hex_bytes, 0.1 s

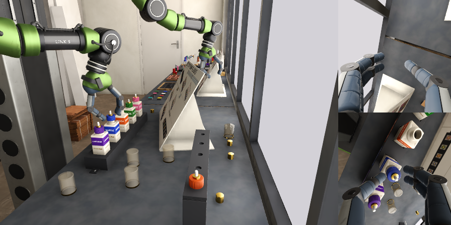R -205 242 731, 23 97 12, 86 -26 45, 35, tips 0 -26 146, 12 25 147, -12 26 147. L 238 197 1247, 34 94 -7, -94 34 1, 40, tips 0 29 146, 12 -28 147, -12 -28 147. Base. Camera 377, -1 32 95, 100 2 0

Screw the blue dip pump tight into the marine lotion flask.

7FD8058018038B3551BAD800800800800800800800800800800800800800800800AE5800800800800800800800800800800800800
